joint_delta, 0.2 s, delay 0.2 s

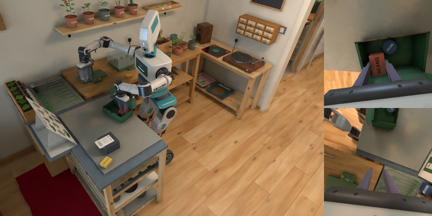R joints 109 39 -97 79 -77 97 -72, 533 -243 225, 0 0 -100, 93 38 0, 40. L joints 105 31 -115 114 -79 69 101, 367 104 66, -8 -3 -100, 39 -92 -1, 49. Torso joints 339. Base. Camera 906 1493 1307, -43 -65 -63, -85 52 5

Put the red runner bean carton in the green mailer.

R500499500499500501500500 L461489477488456470509510 B500500500
